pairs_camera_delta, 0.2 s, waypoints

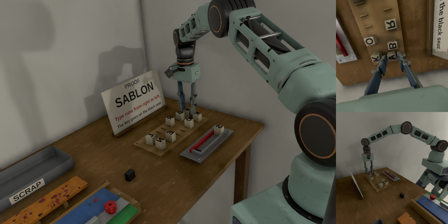R 79 -20 1137, 8 89 46, -80 -22 56, 36. Base. Camera 1400, -7 -89 -46

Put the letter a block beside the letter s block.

position x=+0 y=+3 z=+2 rotation rx=+0.1 ry=+0.0 rz=+0.0 | base forward=+0 left=+0 turn_left=+0.0
